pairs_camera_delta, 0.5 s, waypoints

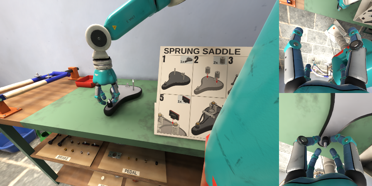R -126 24 383, -1 88 47, 88 23 -41, 37, tips 0 -25 123, 25 0 123, 0 25 123, -25 0 123. L -252 -285 6, 0 88 48, 66 -36 66, 126, tips 0 73 123, 73 0 123, 0 -73 123, -73 0 123. Base. Head -49 29. Camera 277, 0 -88 -48

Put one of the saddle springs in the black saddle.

R: position x=+39 y=-91 z=+7 rotation rx=+0.0 ry=-0.4 rz=-0.2 grip=+12 thumb thumb_x=+0 thumb_y=-6 thumb_z=+0 index index_x=+6 index_y=+0 index_z=+0 middle middle_x=+0 middle_y=+6 middle_z=+0 ring ring_x=-6 ring_y=+0 ring_z=+0 | L: position x=+0 y=+0 z=+0 rotation rx=+0.1 ry=+0.0 rz=+0.0 | base forward=+0 left=+0 turn_left=+0.0
